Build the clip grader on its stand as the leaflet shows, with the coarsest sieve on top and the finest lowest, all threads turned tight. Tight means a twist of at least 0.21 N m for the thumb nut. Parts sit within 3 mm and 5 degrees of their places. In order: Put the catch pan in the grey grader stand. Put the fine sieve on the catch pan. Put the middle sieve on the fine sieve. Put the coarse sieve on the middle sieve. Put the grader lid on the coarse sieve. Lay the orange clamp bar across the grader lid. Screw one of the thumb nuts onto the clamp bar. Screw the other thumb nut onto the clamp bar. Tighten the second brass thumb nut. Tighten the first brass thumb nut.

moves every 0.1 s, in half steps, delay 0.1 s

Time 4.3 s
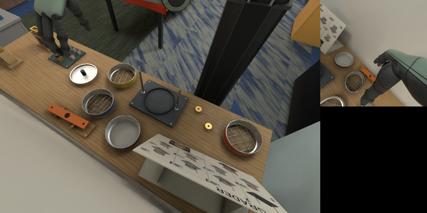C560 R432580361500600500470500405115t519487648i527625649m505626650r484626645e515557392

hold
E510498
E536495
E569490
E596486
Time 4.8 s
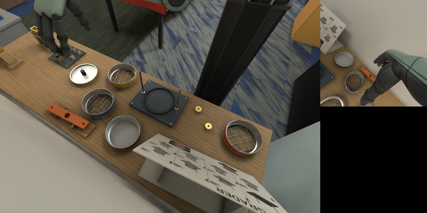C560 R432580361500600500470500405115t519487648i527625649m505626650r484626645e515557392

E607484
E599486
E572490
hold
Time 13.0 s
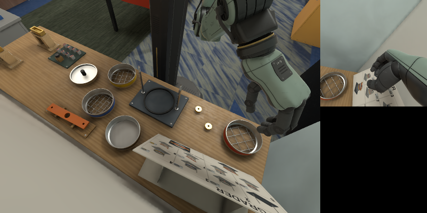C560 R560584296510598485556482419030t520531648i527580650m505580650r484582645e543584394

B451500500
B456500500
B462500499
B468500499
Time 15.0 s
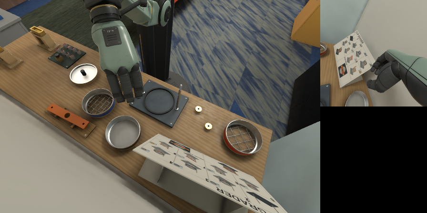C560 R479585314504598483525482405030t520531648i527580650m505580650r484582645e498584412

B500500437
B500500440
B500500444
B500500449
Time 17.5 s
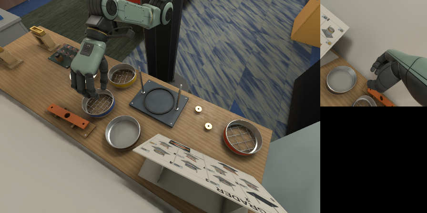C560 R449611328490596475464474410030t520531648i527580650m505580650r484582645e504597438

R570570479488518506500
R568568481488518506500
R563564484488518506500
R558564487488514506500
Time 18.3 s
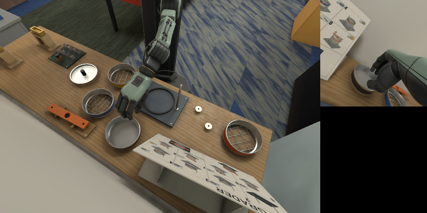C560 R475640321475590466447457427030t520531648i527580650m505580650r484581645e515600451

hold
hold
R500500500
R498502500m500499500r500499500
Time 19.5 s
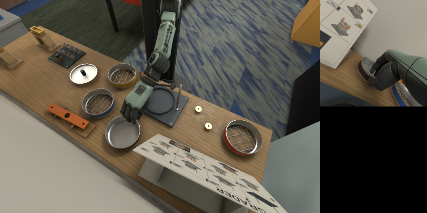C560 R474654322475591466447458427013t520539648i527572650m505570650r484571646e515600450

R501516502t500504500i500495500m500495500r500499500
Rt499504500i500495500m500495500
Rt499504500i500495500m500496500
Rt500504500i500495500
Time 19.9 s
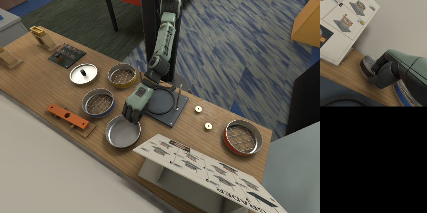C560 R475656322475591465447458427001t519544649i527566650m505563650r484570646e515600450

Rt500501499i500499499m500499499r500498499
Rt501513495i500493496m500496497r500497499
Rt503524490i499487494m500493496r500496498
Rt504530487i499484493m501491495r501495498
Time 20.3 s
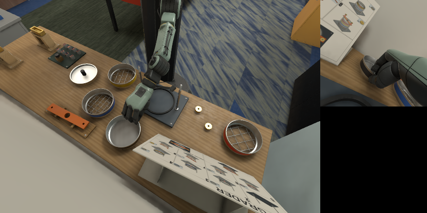C560 R474656322475591466447458427000t520546648i527564649m505562649r484569645e515600450

Rt503528488m501491496
Rr500497499
Ri500483493
hold
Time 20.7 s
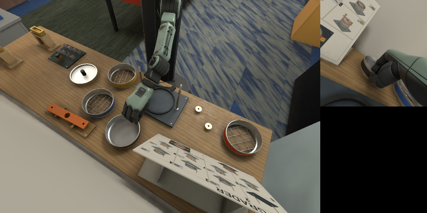C560 R475656322476591466447458426000t520547647i527564649m505561649r484568645e515600450

R500492500
R500484500
R500472500
R500462500
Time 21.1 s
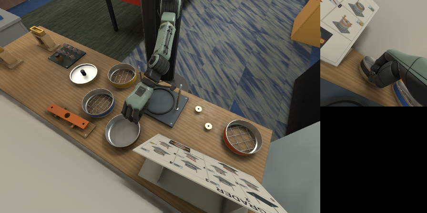C560 R474653322476591466447458426000t521547648i529564650m505561649r484568645e515600450

R500462500
R500472500
R500484500
hold
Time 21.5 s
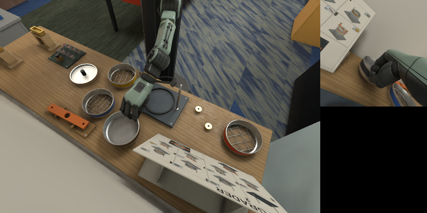C560 R474647322476591466447458426000t521547648i529564650m505561649r484568645e515600451

hold
R505488503498500501500
R512478509497500503500t500525489i497484493m501493496r501497499
R530480523497498505500t500523490i497485493
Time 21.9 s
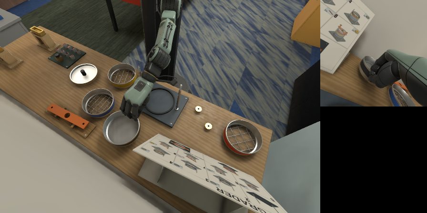C560 R475646323475590465447457427000t521547648i529564650m505561649r484568645e515600452

R549486538495498503500t500522491i498486494m500494497
R568492553498506501500t500521492
R577494559500514500500t500520492i500486494
R570492559505522497500r500498500
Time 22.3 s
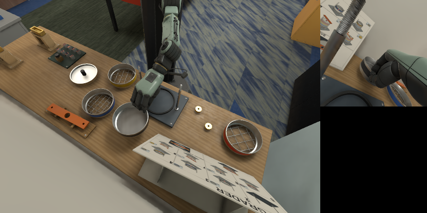C560 R487643332473590465446456429000t520547648i526565650m505561650r484567645e516600461

R563490556508528494500t500519493
R567488546508532492500
R577484538508532492500
R582482537506532493500
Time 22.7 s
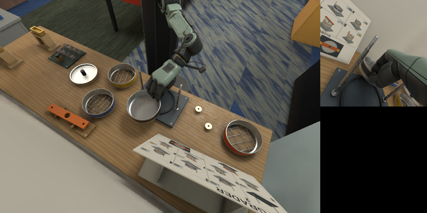C560 R502641344471592475429461441000t520547648i526565650m505561650r484567646e514600464

R580486545506534493500
R564494543505530495500
R545508535505524497500
R526518522505514497500
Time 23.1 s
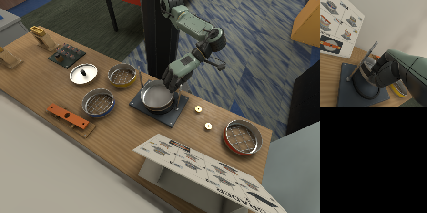C560 R518639354470594483416465458000t520547648i526565650m505561650r484567646e516600456

R510524509
R502518500
hold
R500500500t499519493i500487495r500497499
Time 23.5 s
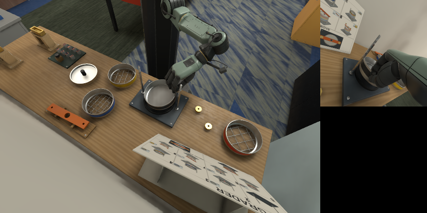C560 R520643356470595486414467461000t520547648i526565650m505561650r484567646e518600454

hold
hold
R499502498501500504500
R497508495502500509500
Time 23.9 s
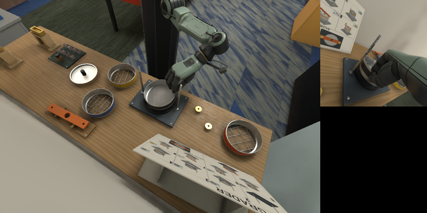C560 R520643356470595486414467461000t520547648i527565650m505561650r484567646e518600454

R499512496502500509500
R500512498
R497510497
R494506499
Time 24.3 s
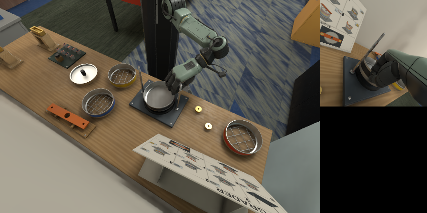C560 R519646355466593488415464460000t520547648i527565650m505561650r484567646e519600452

R496506499499500504500
R500512500496500509500t498518493
R506516501493500511500
R507516504495500511500
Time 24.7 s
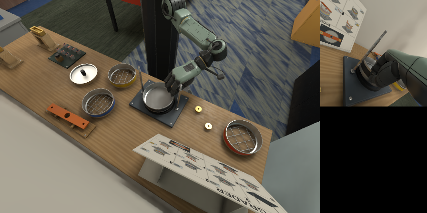C560 R518649355463592486417460461000t520547648i527565650m505561650r484567646e519600452

R505514503495500511500
R503512503496500509500
R503510503499500506500
R502506500
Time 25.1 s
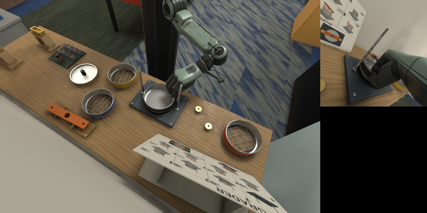C560 R519652355456588483420453462000t520547648i527565650m505561650r484567646e520600451

hold
hold
R502500499
R505500497
hold
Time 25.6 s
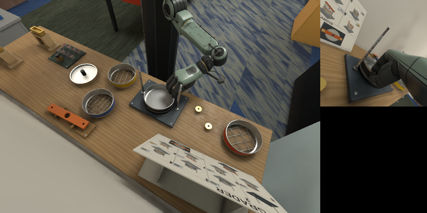C560 R520653355456588483420453462000t520547648i527565650m505561650r484567646e520600450

hold
R503498497
R503498495
hold
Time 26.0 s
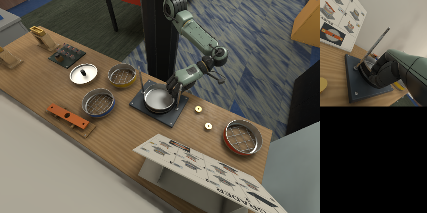C560 R520653355456588483420453462000t520547648i527565650m505561650r484567646e521600450

Rt497518493i500486494r500497499
hold
hold
Rt498509497i500493498m501497499r500499499
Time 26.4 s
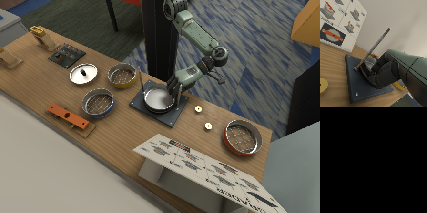C560 R520652354456588483420453463000t520547648i527565650m505561650r484566645e521599450

R502498499t500501500i499500500m500500501r501500500
Rt500499500i499500500m500501500r500501500
Ri500500499r500501500
Rt499499500i500499499m500501499r500501500
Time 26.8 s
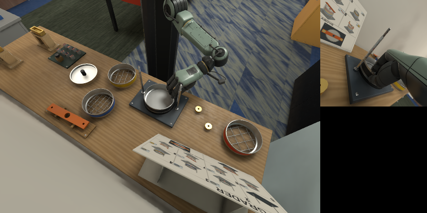C560 R520652354456588483420453463000t520546648i526568651m505563650r484567646e521599449

R500496500i500500499m500501499r500501500
R500486500t499495499i500503499m500505499r500505500
R500474500t500489500i501508500m500512500r500508500
R494458499500502500500t500487500i501513499m500514500r500510500
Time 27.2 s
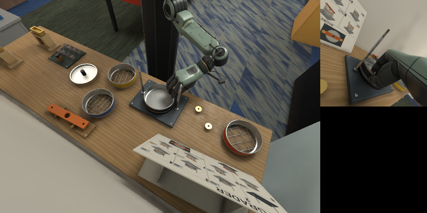C560 R520650354456588483420453462006t519542648i526570649m505566649r484571646e521600450

R484444496500506498500t500489501i501510500m500512501r500509500
R458442486501512496500t500495500i500505500
R432448476501518496500t500500501
R417458470499522498500
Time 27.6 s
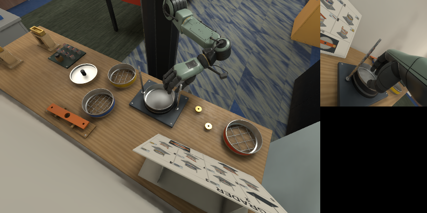C560 R515640353457589485418455466031t519530648i527581649m505580650r484581646e520600450

R409470469499522498500t500501500
R403480467500522498500
R402486469500522498500
R401496475498522500500
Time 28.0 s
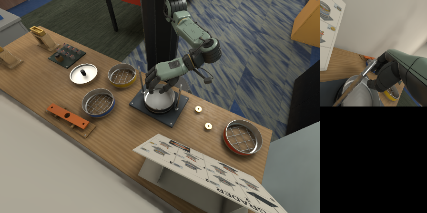C560 R495633346458591493411458480030t519532649i527581649m505581650r484582646e520599443

R398504480498520500500
R398510489498518501500
R400516497498518501500
R400520506500516502500
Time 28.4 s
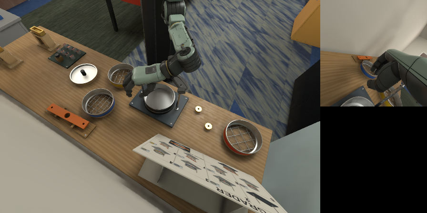C560 R470634342459591499409459496030t519532649i527581649m505581650r484582646e517597433

R400522508499516504500
R410526506497514503500
R427530506498510501500
R456530504500506502500
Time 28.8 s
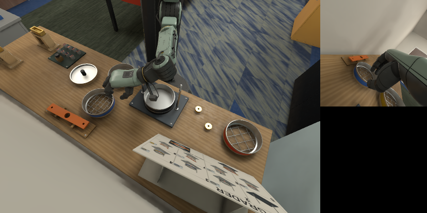C560 R449639343459591503409459507030t519532649i527581649m505581650r484582646e512596428

R481526504
R496516501
R500506502
R500500500
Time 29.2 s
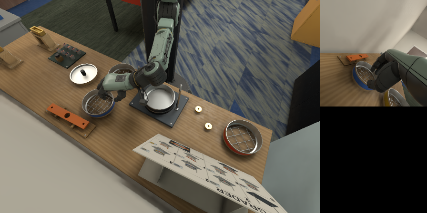C560 R445643344458591504410458509030t519532649i527581649m505581650r484582646e511595428

hold
R500502500t500501500m501497499r500498500
R500508500t500505500i500497500m501494499r500495500
R500516500m500495500r500495500
R499528498t500504500i500497500m500496500r500494500
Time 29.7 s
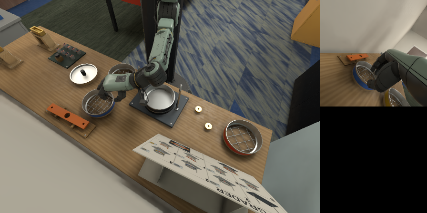C560 R445644344458591504410458509024t520534649i527580650m506576649r484578646e511595427

R499540498t500504500i500497500m500496500r500494500
R500542500t500504500i500497500m500495500r500494500
R500538500t500504500i500497500m500496500r500494500
R502530500t500504500i500496500m500495500r500494500
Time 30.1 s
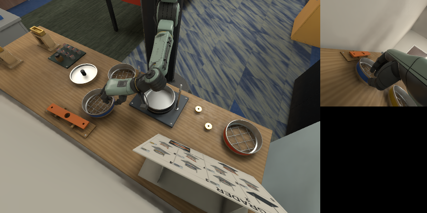C560 R445653343458591504410458509015t520539649i527576650m505571650r484571646e511595425

R502522500t500504500m500495500r500499500
R502514500t500504500i500496500m500495500r500500499
Rt500499500i500496500m500495500
R500500502i500496500m500496500
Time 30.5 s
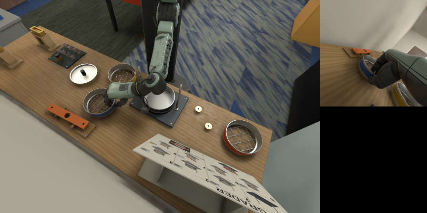C560 R445657343458591504410458509006t520543649i527571650m505565650r484570646e511594424

Ri500496500
Ri500496500
Ri500496500
Ri500496500
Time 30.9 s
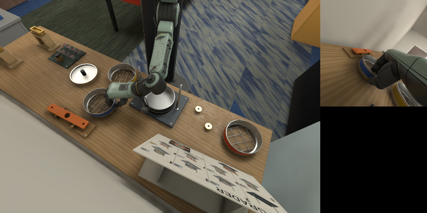C560 R445657343458591504410458509004t520541649i527566650m505562650r484570645e511595425

Rt500505499i500499499m500498499
Rt501513496i500495497m500496498r500498499
Rt501517495i500493497m500495498
Rt501518494i499492497m501495497r500498499
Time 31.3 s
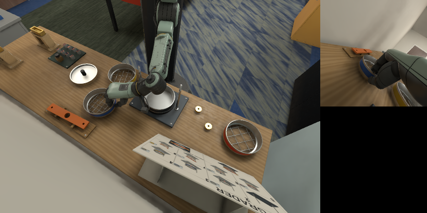C560 R445657344458591504410458509000t520544648i527564649m505562650r484569645e511595425

R500496500t502520493i499490496m501494497r500497499
R500490500t502522491i499488495m501493496
R500482500t502523490i500487494m500492496
R500468500t502524490i500485494m500491496r501497499
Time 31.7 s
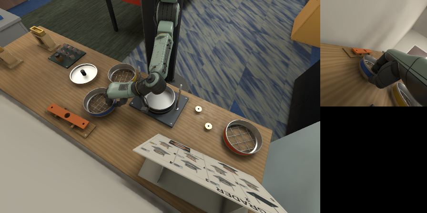C560 R445656343458591504410458509000t520546648i527564649m506561649r483569645e511595425

R500460500
R500466500t502526489i498483492m501491495
R500476500t502527488i498483492m501491495
R500486500
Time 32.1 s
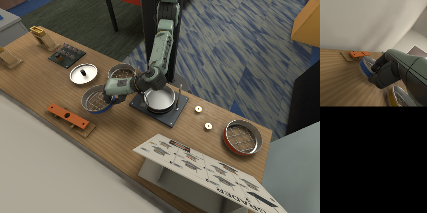C560 R445649344459591504410458509000t521546648i526564649m505561650r484567645e511595427

hold
hold
R502488499t501525490i499485494
R509474496500496502500t501522492i499487495m501492496
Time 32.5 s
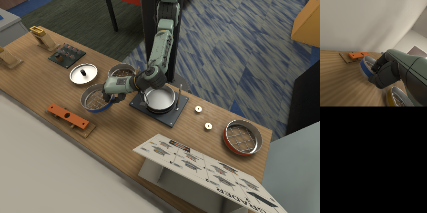C560 R445648344458591504410458509000t521546648i528564649m505561650r484567645e511595427

R527464492500490502500t500520492r500499500
R548460487502484500500t500519493m501493496
R571458486502478499500t500518493
R587460487502474499500t500517494i499488495
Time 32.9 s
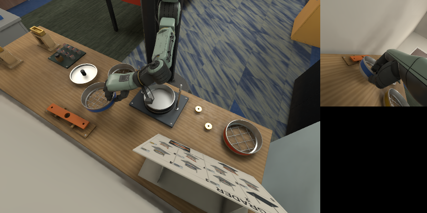C560 R451641341458591501409458502000t521545648i527565650m505561650r484568645e513596430

R594464495502472499500
R596466502501474496500t500517494
R597470506501474496500
R597474508502474499500
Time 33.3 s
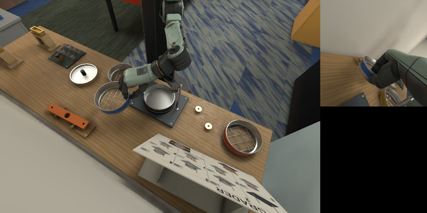C560 R471632340461592494410460483000t520545648i527565649m505561650r484568645e517598439

R599478508502474499500
R601482509502474499500t499516495i500489496m501494497
R601488515502478499500
R597496523500484498500
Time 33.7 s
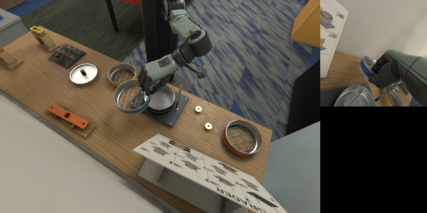C560 R494627342464592487415462464000t520545648i527564650m505561650r484568645e519599446

R589504539502492499500
R580510553
R560522551502504499500
R538530542502506499500
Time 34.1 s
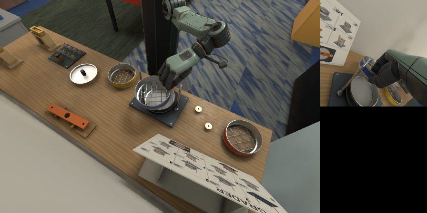C560 R516628351466593486417463458000t520545648i527564650m505561650r484568645e519600452

R517532522
R504528507
R500516500
hold
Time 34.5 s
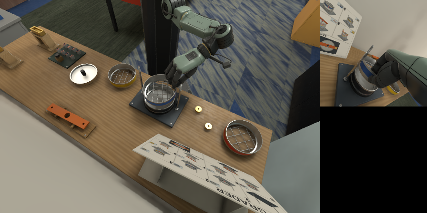C560 R519635356466593487416464460000t520545648i527564650m505561650r484568645e518600453

hold
R501504502498500500500t499516494
R501510504496502501500
R500512502
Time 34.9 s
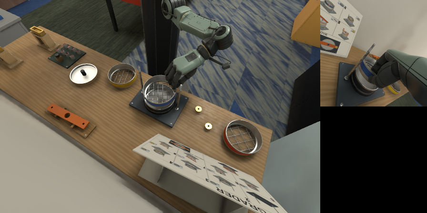C560 R519636356466593486416464460000t520545648i527564650m505561650r484568645e518600453

R498512500
R494508499
R494504499
R498508500497500505500
